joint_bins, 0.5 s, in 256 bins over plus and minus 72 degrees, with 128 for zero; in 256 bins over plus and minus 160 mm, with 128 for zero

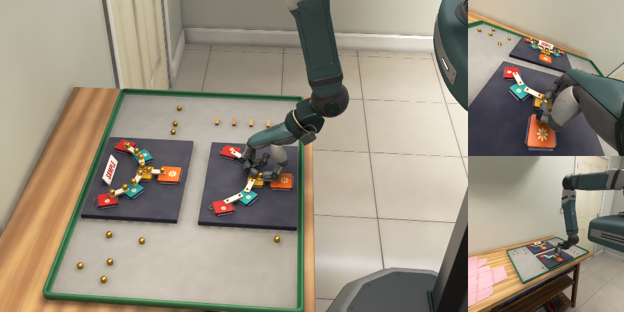R joints -5 73 122 -56 31, 474 70 32, 11 32 -94, 95 -32 0, 2, tips 18 34 106, 18 57 108, 6 44 68. Torso joints 875. Base. Camera 429 1045 945, 8 -75 -66, -100 -10 -1

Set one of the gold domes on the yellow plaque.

128 128 128 128 128 24 128 122 130 127 134 129 128 128 128 128 128 128 128
